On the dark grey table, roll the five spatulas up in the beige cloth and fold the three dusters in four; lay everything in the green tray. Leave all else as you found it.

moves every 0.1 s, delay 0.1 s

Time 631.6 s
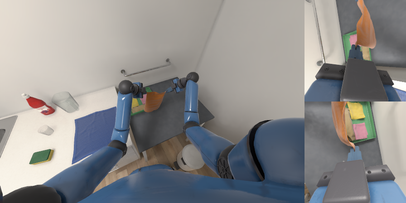C552 R531649393442578524472453584002e557638307 L488635377531577556505558418002e456640283 E490552

R499497503505499494500 L495510494496487501500
R499497502505499495500 L495510495496487501500
R499497502505499495500 L496511495495487501500
R499497502505499495500 L497512494495487501500
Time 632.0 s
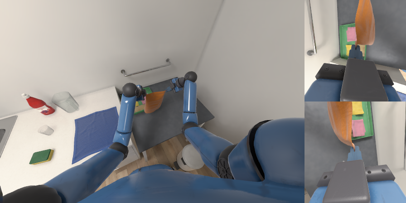C552 R530648395449580530468449580002e556638307 L485640374519581556521552417002e458642281 E490552

R498497501505499495500 L496512494496486502500
R498497501505499495500 L496511494496487502500
R498497501504499496500 L497508495496490501500
R499498501503500498500 L498505497498493500500
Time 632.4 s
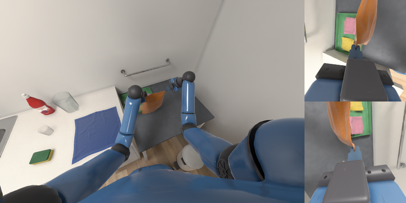C552 R530647396455582536462446575002e554639306 L484645372506585553536547420002e460642279 E490552

R500499501501500499500 L500503498499496500500
L500501499
hold
hold
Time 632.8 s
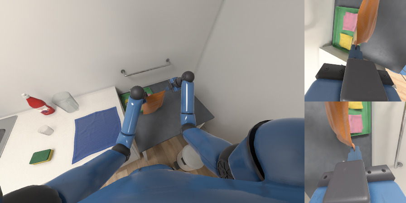C552 R529646396456582537461446574002e553639305 L483647371502586551542546421002e461642279 E490552

hold
hold
hold
hold
